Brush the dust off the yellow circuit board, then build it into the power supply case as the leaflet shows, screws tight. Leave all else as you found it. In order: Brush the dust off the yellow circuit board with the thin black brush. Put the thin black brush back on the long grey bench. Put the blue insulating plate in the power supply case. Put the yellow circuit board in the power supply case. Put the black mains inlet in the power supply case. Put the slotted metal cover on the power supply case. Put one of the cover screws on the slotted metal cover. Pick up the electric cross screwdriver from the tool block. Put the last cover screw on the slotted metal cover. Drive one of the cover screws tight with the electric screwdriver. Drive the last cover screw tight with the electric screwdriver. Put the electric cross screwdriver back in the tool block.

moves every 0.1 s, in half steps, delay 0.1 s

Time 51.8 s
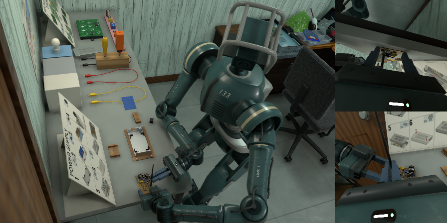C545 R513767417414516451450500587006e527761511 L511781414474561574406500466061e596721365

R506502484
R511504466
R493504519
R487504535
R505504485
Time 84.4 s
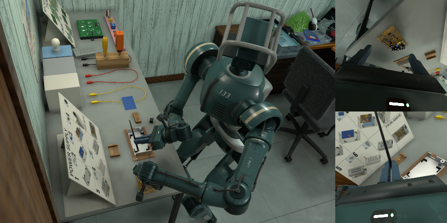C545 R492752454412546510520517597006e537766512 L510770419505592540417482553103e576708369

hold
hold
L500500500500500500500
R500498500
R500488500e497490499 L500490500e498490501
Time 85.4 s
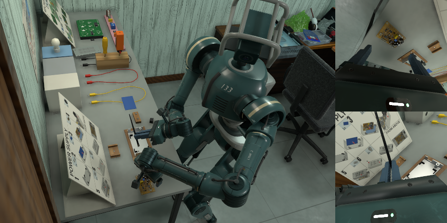C545 R492743455412547511521517596006e537759512 L510762420506595532426483565103e574699370

hold
hold
hold
hold
R489498512500490507500e503512527
R477498527500480514500e509526561
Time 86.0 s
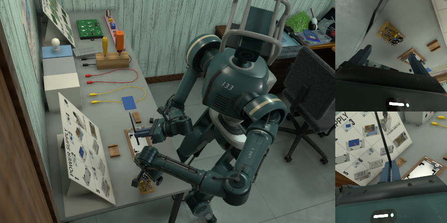C545 R492742455412547511521517596006e537756512 L510761420506595532426483565103e574696370

R465498545500468522500e511534600
R460494552500462526500e497528631
R467492548500464526500e482512629
R476494537499472520500
R489498519499486510500
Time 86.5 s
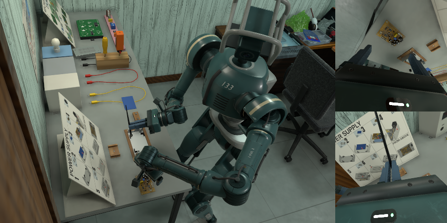C545 R484740465406530486491518598006e537762538 L510760420506595532426483565103e574696370

hold
hold
hold
R497500499
R498502497501498497500
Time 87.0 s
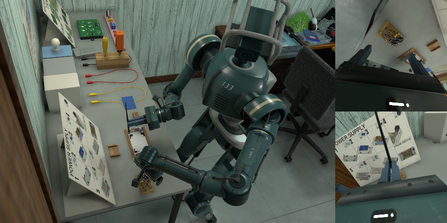C545 R483740467405525480484518597006e535762545 L510761420506595532426483565103e574696370

R498506494e482494502
R497508492501496494500e471490503
R493512490502496492500e464486500
R494516487502496489500e460482498
R494520487502498489500e455476496
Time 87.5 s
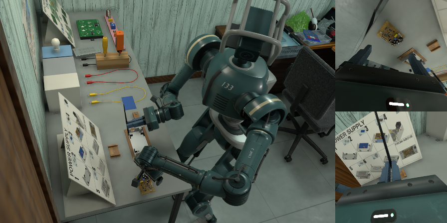C545 R482742466407529478482518597006e530760545 L510761420506595532426483565103e574696370

R492522491503500486500e449472495
R490524492503502483500e445466493
R488526496504506481500e441460491
R487530502505512478500e439456487
R485534510503518476500e440450485
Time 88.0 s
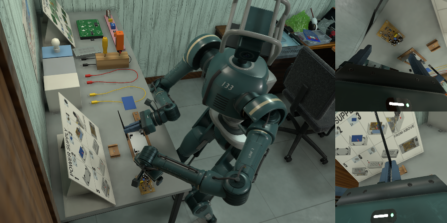C545 R480748463411542480486518597006e517752544 L510760420506595532426483565103e574696370

R482534517502524474500e441446484
R481532522503530472500e445444481
R481532529501538468500e452448481
R483528535497542471500e458448487
R484522534497542473500e457442493
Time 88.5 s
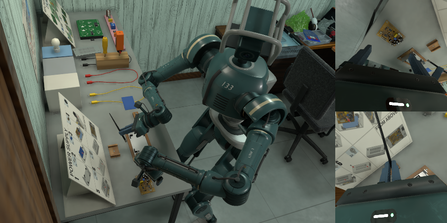C545 R475757468422562501514516598006e502738539 L510761420506595532426483565103e574696370

R487520535495542474500e459436496
R486520540491548472500e464440504
R486520552485562469500e474452515
R487518561479576468500e479460526
R487514564476582470500e480456539
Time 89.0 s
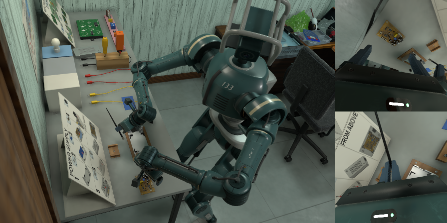C545 R471762479446581525559514580006e492723540 L510760420506595532426483565103e574696370

R490508564474586474500e483454554
R492502565470588479500e488452570
R494498564467592486500e496454582
R495492561466590491500e505460588
R497490557469586496500e513464589
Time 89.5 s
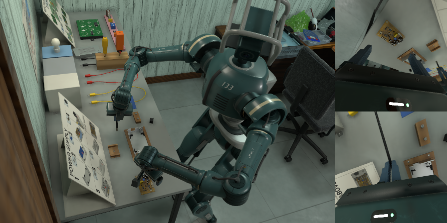C545 R468764496488596527599509510006e489711555 L510760420506595532426483565103e574696370

R496486553472582501500e520466589
R497484547476576504500e524468580
R500482543480570506500e526472569
R501482538484562508500e528472565
R503482534487556509500e526472555
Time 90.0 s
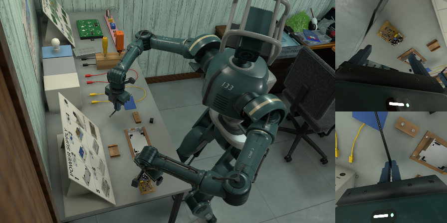C545 R467760510499600505580504440006e494703577 L510760420506595532426483565103e574696370

R503484529489550509500e524478544
R504484524491544508500e522480538
R503486519493538507500e519484528
R502488518496532505500e514486522
R501490516496528505500
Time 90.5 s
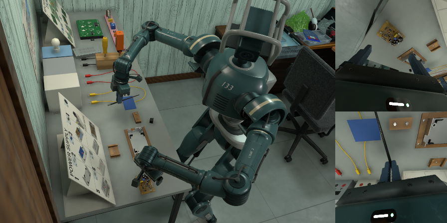C545 R468756517491600497546501411006e500697589 L510760420506595532426483565103e574696370

R503490512498522504500
R504492509498516504500
R502494506499512503500
hold
R500500500500502500500
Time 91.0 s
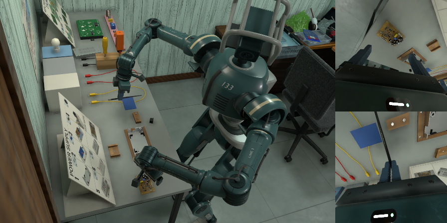C545 R469754520487599496528500404006e503695592 L510760420506595532426483565103e574696370

R500500500
hold
hold
R480510494 L498506501494508502507
R458520487 L498514501487518506500
R438528479e472508461 L496520505479530509500
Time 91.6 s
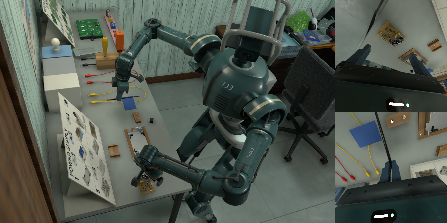C545 R466755519487599496527500404006e502696591 L510761420506596529429484568110e573696371

R426534475e469506456 L496524505476538511500
R418536473 L494528506472542511500
R415538472 L493530504472542511500
R416538471 L493520504478534510500
R419544475 L497514502486524507500
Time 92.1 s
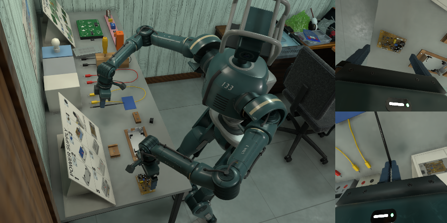C545 R446764513488599496527500404006e494699579 L508768422502600505458497591110e567696375

R424550476 L498506501493514504500
R432558477
R447556482
R463548488
R481534493 L500500500
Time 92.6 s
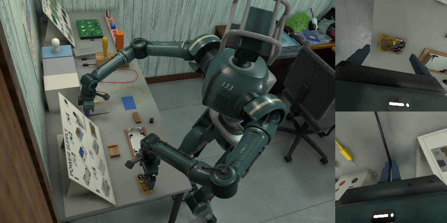C545 R429778507488599497527500404006e488706561 L508769422500600500466500594110e565696376

R493522497
R500512500
hold
hold
hold
R503502501499500498516
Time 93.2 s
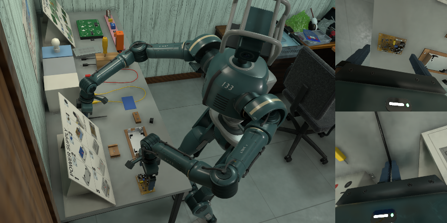C545 R427781507486599496527500404006e488709558 L508769422500600500466500594110e565696376

R503498501
R506480501
R514458503 L500500500
R537444512e505466547
R562442521502500499500
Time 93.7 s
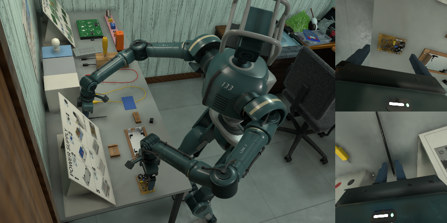C545 R428777507486599496527500404022e489707560 L508769422500600500466500594110e565696376

R579454529502498499500
R585470531502492499514
R576486532503478498500
R564494532504464495525
R552498533507452493500
